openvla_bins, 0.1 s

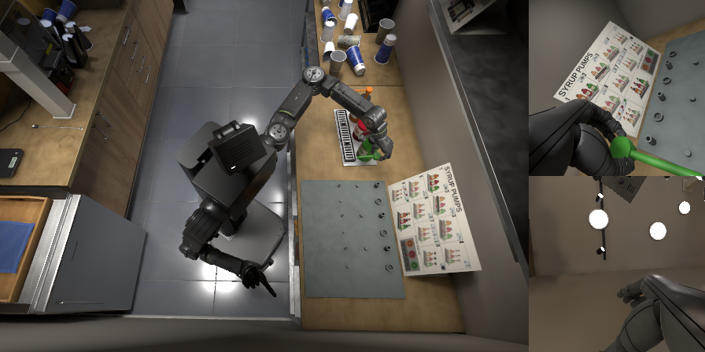R 7 340 837, 54 32 -78, -46 -66 -59, 81, tips 13 -10 103, 18 89 104, 3 90 105, -11 90 102, -24 88 86. L 484 -87 1178, -1 41 91, -79 -57 25, 24, tips 12 -20 104, 20 -55 106, 4 -57 105, -9 -36 47, -18 -35 42. Base. Camera 1275, -1 -42 -91

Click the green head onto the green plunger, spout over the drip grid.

128 128 128 128 128 128 255 128 128 128 128 128 128 128 128 128 128 128 128 128 128 128 133 110 132 128 128 128 28 128 128 128 128 128 128 128 128 128 128 128 128 128 128 128 128 128 128
